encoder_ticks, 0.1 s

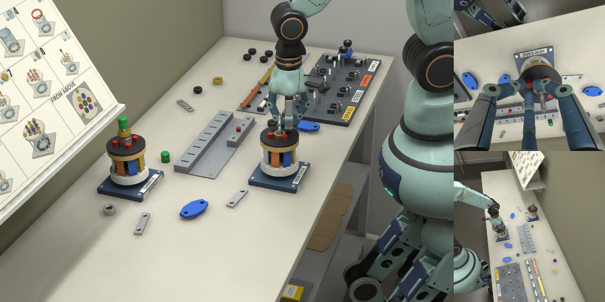R joints 2 1 133 0 39 -21, 312 -14 144, 0 0 -100, 95 32 0, 13, tips 0 -15 146, 12 7 146, -13 8 146. Torso joints 279. Base. Camera 636 1422 977, -10 -84 -52, -99 15 -4
2074,2054,3561,2051,2491,1810,13,0,-15,146,12,7,146,-13,8,146,279,0,0,2048

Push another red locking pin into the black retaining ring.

2076,2013,3535,2051,2558,1789,17,0,-17,146,15,8,146,-15,9,146,280,0,0,2048
